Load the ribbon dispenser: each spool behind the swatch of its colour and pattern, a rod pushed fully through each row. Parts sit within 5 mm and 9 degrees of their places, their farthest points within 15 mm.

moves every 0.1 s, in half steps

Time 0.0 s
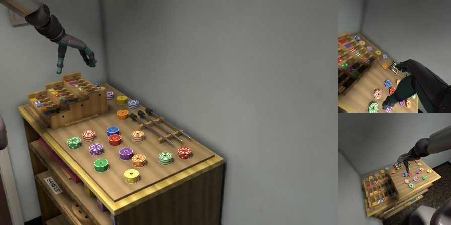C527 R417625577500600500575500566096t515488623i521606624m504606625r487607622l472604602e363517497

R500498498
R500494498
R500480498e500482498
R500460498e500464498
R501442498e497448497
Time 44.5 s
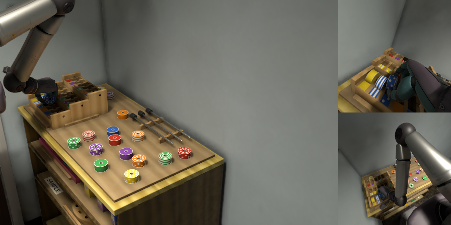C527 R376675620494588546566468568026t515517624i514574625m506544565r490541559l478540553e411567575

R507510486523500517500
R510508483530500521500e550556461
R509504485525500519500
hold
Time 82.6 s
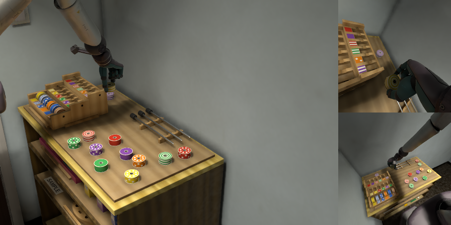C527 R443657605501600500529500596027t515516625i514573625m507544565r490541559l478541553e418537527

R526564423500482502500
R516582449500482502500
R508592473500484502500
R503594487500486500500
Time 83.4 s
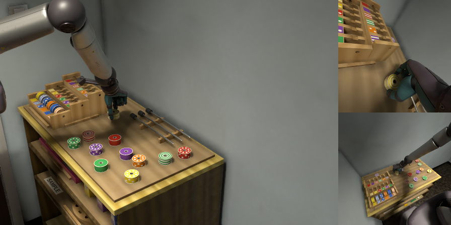C527 R446682597500600500515500599027t515516625i514573625m507544565r490541559l478541553e432563513

R498544500
R498534500t500507499i502494500r500501499
R500520500
R500510498
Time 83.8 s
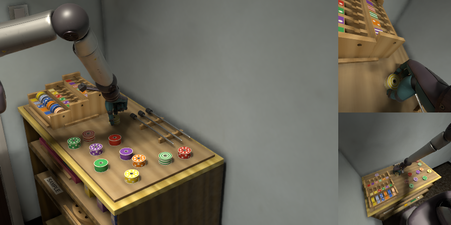C527 R446688597500600500513500599027t515517624i516574626m507544565r490542558l478541553e433569514

hold
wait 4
R498498500
R496498501
hold
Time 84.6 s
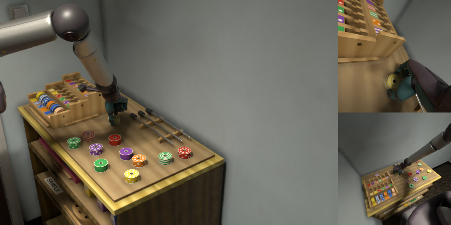C527 R446688597500600500514500599027t515517624i516574626m507544565r490542558l478541553e433569514

hold
hold
Rt501505499i500495499
R500496500t500502500i500498500
Rt500499500i500501500
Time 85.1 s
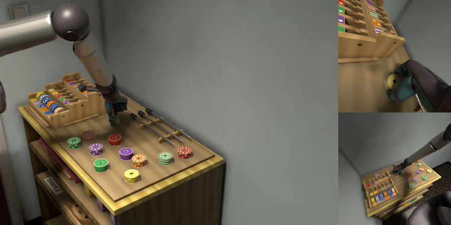C527 R445688597500600500513500599028t515516624i516575626m507544565r490542558l478541553e433569514

R500492500t500497500i500503500
R498482499501500498500t500495500i500505500
R498472499501498494500t500489500i500512500m500500504r500499503l500500502
R496468499498496484500t500493500i500510500m500500506r500499504l500500503
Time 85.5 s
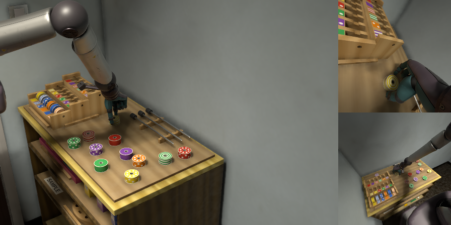C527 R446686597502600500513500599040t515508625i516584626m507544568r490541560l478541554e433567514

R494474499496494474500i500506499m500500506r500500504l500500503
R490480500495492464500m499500505r500501503l500500503
R488486501495492456500r500500502
R485488499494490452500r500500502
